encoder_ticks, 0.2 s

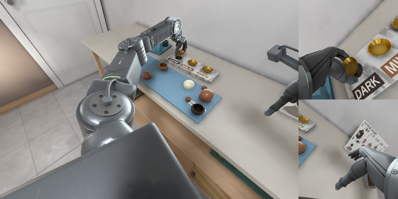R joints 138 5 -112 101 -83 67 -88, 468 74 206, 0 0 -100, 100 0 0, 81, tips 13 -10 103, 18 89 104, 3 90 105, -11 90 102, -24 88 86. L joints 76 63 -65 45 81 -58 -8, 597 607 52, 0 0 -100, -98 -22 0, 49, tips 12 -5 104, 20 -68 105, 5 -66 106, -8 -34 54, -18 -33 49. Torso joints 580. Base. Camera 90 70 445, 30 56 -77, 88 -47 0
3614,2107,768,3192,1106,2812,1044,81,13,-10,103,18,89,104,3,90,105,-11,90,102,-24,88,86,2918,2762,1312,2560,2972,1390,1954,49,12,-5,104,20,-68,105,5,-66,106,-8,-34,54,-18,-33,49,580,0,0,2048

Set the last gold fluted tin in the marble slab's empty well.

3614,2107,768,3192,1106,2812,1044,81,13,-10,103,18,89,104,3,90,105,-11,90,102,-24,88,86,2889,2760,1316,2557,2981,1416,1950,48,12,-6,104,21,-68,105,5,-65,105,-8,-33,54,-18,-33,49,580,0,0,2048
